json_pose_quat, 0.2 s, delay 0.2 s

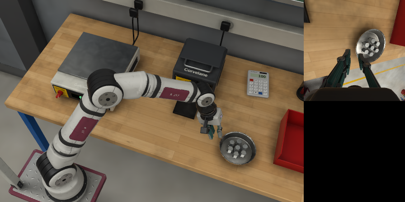R 668 -507 103, 0 -34 -94, 0 -94 34, 22. Camera -19 -493 1292, 52 20 -83, 35 -94 0
{"arm": {"position": [0.668, -0.507, 0.103], "rotation": [0.171, 0.985, -0.002, 0.002], "gripper": 0.022}}

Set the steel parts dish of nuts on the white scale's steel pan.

{"arm": {"position": [0.673, -0.520, 0.079], "rotation": [0.174, 0.985, -0.002, 0.004]}}
